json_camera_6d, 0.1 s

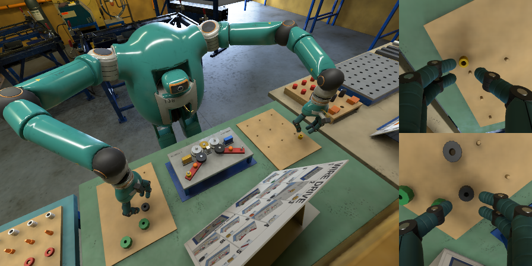R -197 228 607, 7 67 73, 29 -72 63, 36, tips 0 -27 145, 12 26 147, -12 26 147. L 443 -17 768, 7 67 74, -100 6 3, 25, tips 0 21 145, 12 -21 147, -12 -20 147. Base. Camera 650, -7 -67 -74
{"right": {"position": [-0.197, 0.228, 0.607], "rotation": [-0.955, -0.163, 0.247, 0.286, -0.720, 0.632], "gripper": 0.036, "thumb": [0.000, -0.027, 0.145], "index": [0.012, 0.026, 0.147], "middle": [-0.012, 0.026, 0.147]}, "left": {"position": [0.443, -0.017, 0.768], "rotation": [0.027, 0.739, -0.673, -0.997, 0.064, 0.031], "gripper": 0.025, "thumb": [0.000, 0.021, 0.145], "index": [0.012, -0.021, 0.147], "middle": [-0.012, -0.020, 0.147]}, "base": [0.000, 0.000, 0.000]}

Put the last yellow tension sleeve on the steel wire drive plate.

{"right": {"position": [-0.197, 0.228, 0.607], "rotation": [-0.955, -0.163, 0.247, 0.286, -0.720, 0.632], "gripper": 0.036, "thumb": [0.000, -0.027, 0.145], "index": [0.012, 0.026, 0.147], "middle": [-0.012, 0.026, 0.147]}, "left": {"position": [0.443, -0.016, 0.768], "rotation": [0.027, 0.739, -0.673, -0.997, 0.066, 0.033], "gripper": 0.025, "thumb": [0.000, 0.021, 0.145], "index": [0.012, -0.021, 0.147], "middle": [-0.012, -0.020, 0.147]}, "base": [0.000, 0.000, 0.000]}
